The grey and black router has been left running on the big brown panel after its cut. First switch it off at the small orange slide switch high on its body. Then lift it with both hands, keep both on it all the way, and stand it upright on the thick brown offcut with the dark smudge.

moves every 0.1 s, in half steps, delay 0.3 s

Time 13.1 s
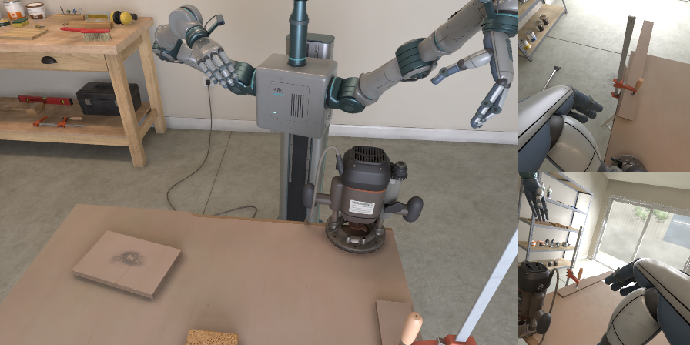C537 R479601489550583475521460411093t515490622i521603619m504605623r487605619l472601598e413612590 L597586420439579509452455575093t515510622i521397619m504395623r487394619l472398598e604593501

R500550498e498546502 L500552500e522546510
R500548500e498544502 L500550500e520546508
R500544500e500542502 L500544500e508544502
R500540500e500540500 L498538500e498540500
R500540500e500540500 L500538500e496540500
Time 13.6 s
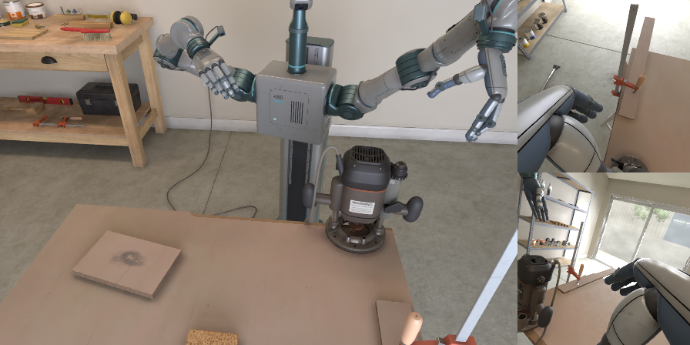C537 R479611489550583475521460411093t515490622i521603619m504605623r487605619l472601598e413622590 L597596420440579509452455575093t515510622i521397619m504395623r487394619l472398598e607604502

R500540500e500540500 L500540500e500540500
R500536500e500538500 L500538500e498538500
R500536500e500538500 L500538502e498538500
R500540500e500540500 L500540502e498540500
R500538500e500540500 L500536500e490540496
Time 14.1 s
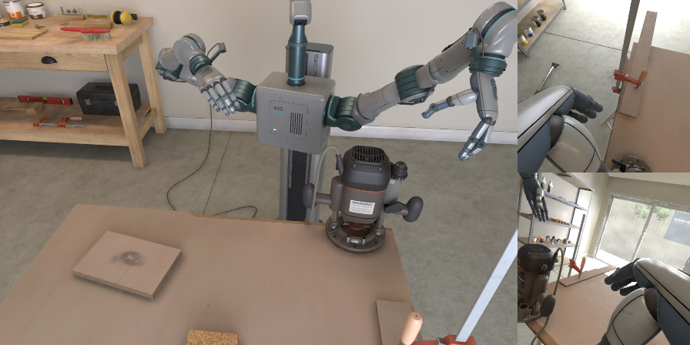C537 R479622489550583475521460411093t515490622i521603619m504605623r487605619l472601598e413633590 L597607420439579509452455575093t515510622i521397619m504395623r487394619l472398598e607615502

R500526500e502534498 L500526500e472532488
R500512500 L498512500e478516492
hold
hold
hold
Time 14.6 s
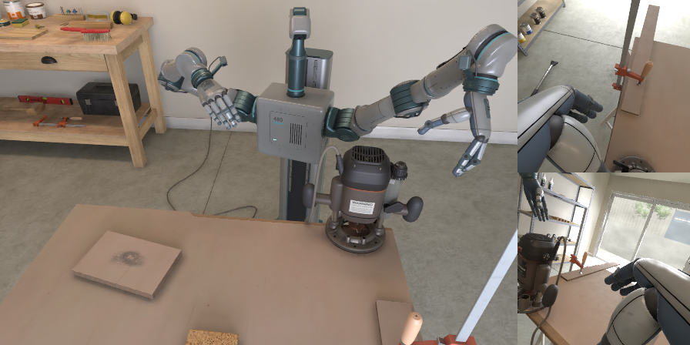C537 R479631489550583475521460411093t515490622i521603619m504605623r487605619l472601598e413642590 L597616420439579509452455575093t515510622i521397619m504395623r487394619l472398598e603624501

hold
hold
hold
R506506496496492492500t500502500i500498501m500498500r500498500l500499501 L502502506498500502500t500498500i500502501m500502500r500502500l500502501
R514514490492484484500t500512500i500489503m500488500r500488500l500492504 L500504514498502502500t500488500i500511503m500512500r500512500l500508504
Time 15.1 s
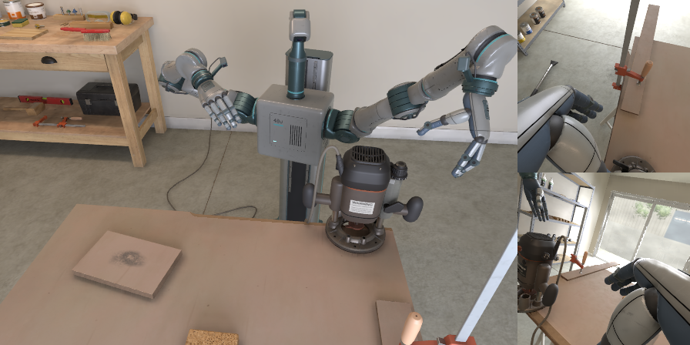C537 R479631489550583475521460411093t515490622i521603619m504605623r487605619l472601598e413642590 L597616420439579509452455575093t515510622i521397619m504395623r487394619l472398598e603623501

R518520486490482478500m500488500l500492504 L500506524496502502500t500488500m500512500r500512500
R518520484490482472500t500510500i500491502m500490500r500490499l501492504 L498508530494502504500t500489500i500510503m500511500r500511500l500506503
R520522484488482470500t500509501m500498500 L501510540494502506500t500496500i500501500m500501500r500504500l500504502
R522522482488486468500t500503500m500498500r500498500l500499500 L501512546494504506500t501483499i500508501m500506500r500504500l500504502
R522524482490490466500t500506500i500494501m500498500l500499500 L499514552492504506500t500499500i500501500m500501500e564552525
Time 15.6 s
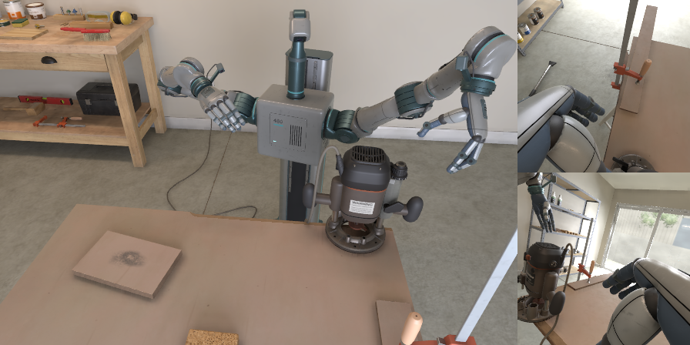C537 R482634487563574477525452416078t515501622i521594622m504594623r488594620l472594602e411648588 L597617424438578507453456577078t515499622i521406622m504406623r488406620l472406602e616626507

R524524484492494466500t500498499i500499500 L497512554490504506500t500486499i500509501m500506500e558562515
R524524482491498464500i500501500 L499514554490504506500t499505500i500499500m500501500e550562515
R524524482493504464500l500499501 L499514556492506506500t500505500i500499500e540558511
R526526484500510466500t500499500 L497514556492506506500e532558508
R528524484504514468500 L497514554492506506500e526556508
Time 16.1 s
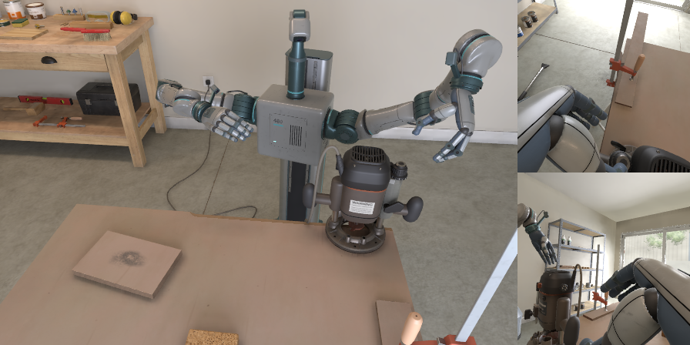C537 R489639482584549477516437424068t515507622i521589623m504591623r488591619l472591603e408658584 L596620437434575503458460581058t515486622i521414623m504412623r488411620l472410604e633641514

R530526482508518470500l500501500 L499514554492506506500e522554508
R528526482512522474500 L499514554492504506500e518552506
R530524484516526480500 L499514554492504506500
R530522484520526484500 L499514554492506506500
R530520482524524488500e505498462 L499512554492506504500
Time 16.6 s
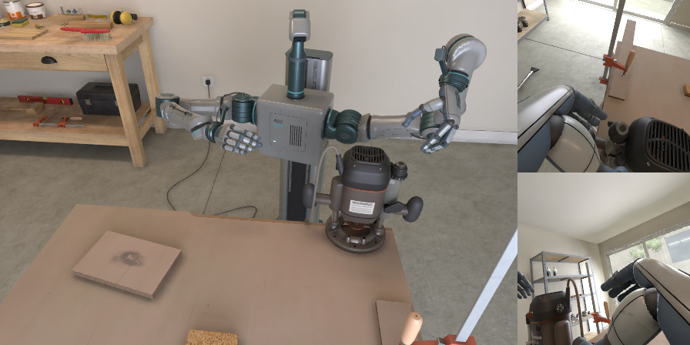C537 R497645476592523467487439422071t515505622i521591623m504590623r488591619l472590604e407671577 L595623452429571499464465586067t515493622i521412623m504412623r488411620l472410604e640657516

R530522480526524492500 L497514554492506506500
R530522482528522496500 L495516554490506506500
R532522482530522500500 L495518554490506506500e510544518
R532520480530520504500 L493518552490506508500e508544522
R530520480532518506500 L489520548488506508500e506544524
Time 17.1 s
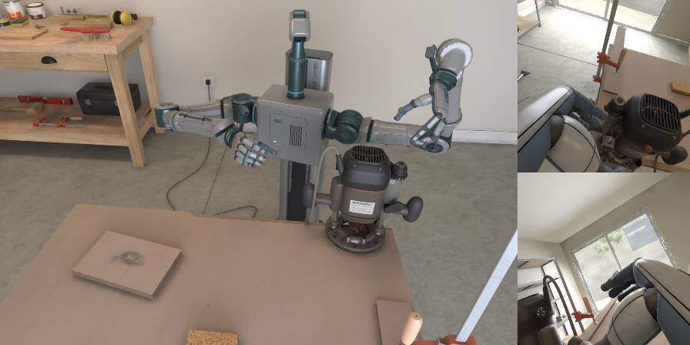C537 R504651471585521451462459417071t515505622i521591623m504590623r488591619l472591604e409670567 L594627467425566496469471591067t515493622i521412623m504412623r488411620l472410604e643670519

R530520478534516508500 L485522542490504506500e506544526
R530520478534514510500 L483522536494504504500e504532524
R530520480532510510500 L478522524494504504500e502530520
R530520478532508512500 L476522514496504504500e500524516
R526518480530508512500 L478518506498502504500e500518514
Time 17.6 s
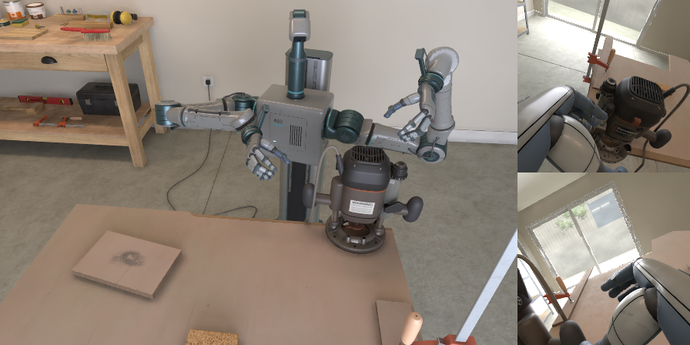C537 R512657465575539447449482416071t515505622i521591623m504590623r488591619l472591604e416658552 L591632480421561492474479594067t515493622i521412623m504412623r488411620l472410604e645681526

R522514484524506508500 L484512500498502502500e502512514
R512508492512502504500 Le500504504
R502502498504500502500
hold
R500498500
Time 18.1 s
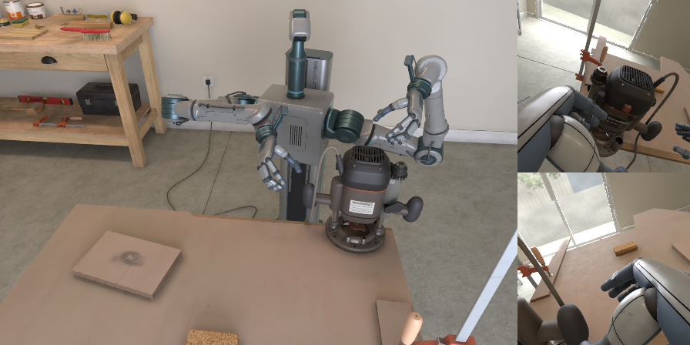C537 R519663461567559455444500417071t515505622i521591623m504590623r488591619l472591604e425649542 L586637483419558492477482595067t515493622i521412623m504412623r488411620l472410604e645686529

L500500500
hold
hold
hold
hold
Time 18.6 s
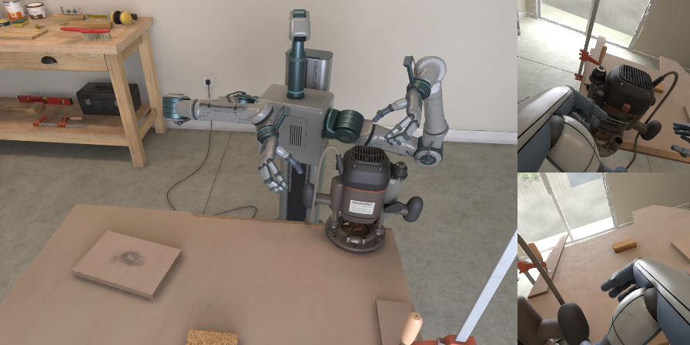C537 R519663461567559455444500417071t515505622i521591623m504590623r488591619l472591604e425649542 L586637483419558492477481596067t515493622i521412623m504412623r488411620l472410604e645686529

hold
hold
hold
hold
hold
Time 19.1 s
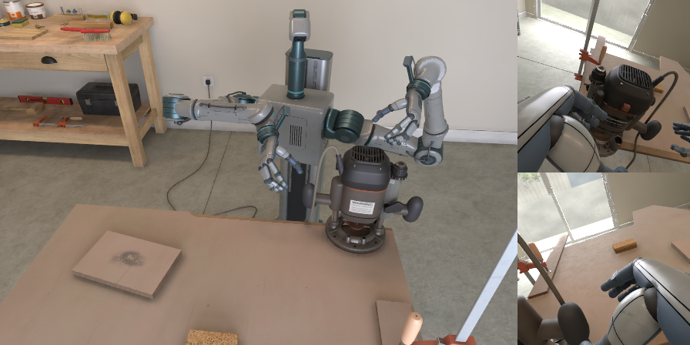C537 R519663461567559455444500417071t515505622i521591623m504590623r488591619l472591604e425649542 L586637483419559492477481596067t515493622i521412623m504412623r488411620l472410604e645686529

hold
hold
hold
hold
hold
